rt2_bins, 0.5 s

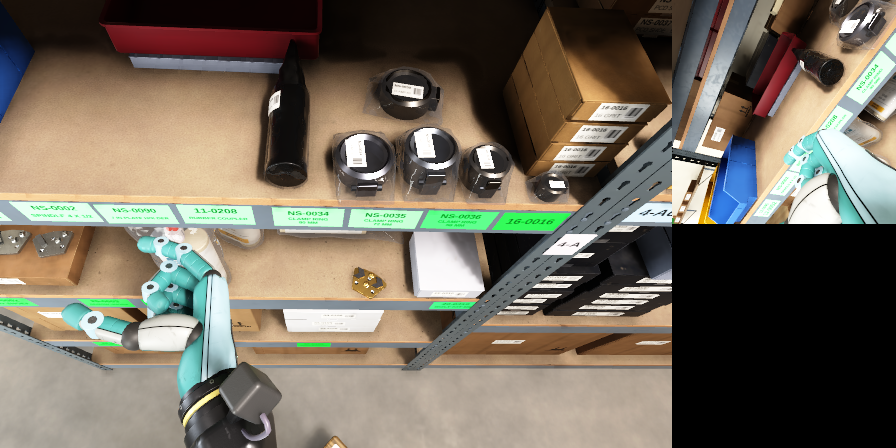R 624 -162 1399, 92 39 3, 38 -86 -35, 51, tips 15 1 124, 15 90 124, 6 44 75, -10 40 66, -21 39 60. Camera 400 -189 1766, 30 -37 -88, -71 -70 5

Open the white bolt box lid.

0 110 112 125 109 143 131 148 129 131 125 128 127 126 128 128 127 128 129 128 128 128 127
